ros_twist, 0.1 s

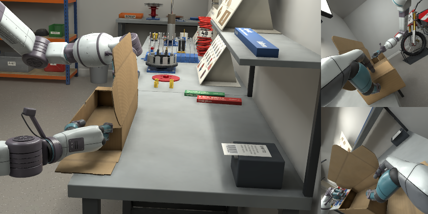R 641 -198 811, 1 99 -11, 100 -1 2, 29, tips 30 24 153, 25 93 154, 9 54 91. L 649 223 821, -1 -54 -84, 1 84 -54, 27, tips 21 -25 153, 22 -91 155, 8 -54 93. Base. Camera 867 -1323 1221, -3 96 -29, 100 5 4

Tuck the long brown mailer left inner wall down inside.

right_twist: {linear: {x: 0.000, y: 0.000, z: 0.000}, angular: {x: 0.00, y: 0.00, z: 0.00}}
right_gripper: {position: 0.038}
right_thumb: {thumb_x: 0.000, thumb_y: 0.000, thumb_z: 0.000}
right_index: {index_x: 0.000, index_y: 0.000, index_z: 0.000}
right_middle: {middle_x: 0.000, middle_y: 0.000, middle_z: 0.000}
left_twist: {linear: {x: 0.004, y: -0.019, z: -0.025}, angular: {x: 0.72, y: 0.03, z: 0.07}}
left_gripper: {position: 0.026}
left_thumb: {thumb_x: 0.000, thumb_y: 0.000, thumb_z: 0.000}
left_index: {index_x: 0.000, index_y: 0.000, index_z: 0.000}
left_middle: {middle_x: 0.000, middle_y: 0.000, middle_z: 0.000}
cmd_vel: {linear: {x: 0.000, y: 0.000}, angular: {z: 0.00}}
